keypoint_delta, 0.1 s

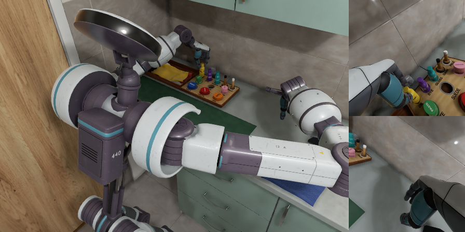R 494 891 1010, 0 100 0, 52 0 85, 40, tips 21 28 153, 30 88 154, 6 88 155. L 132 893 1492, 3 100 -4, -86 0 -51, 6, tips 22 -39 153, 24 -75 155, 9 -56 78. Base. Camera 1004, -3 66 75, 100 5 0

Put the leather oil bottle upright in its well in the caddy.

R500500500497500496502500503t500500500i500500500m500500500 L498500501509500503499500497t501493498i501507499m500500500 B500500500
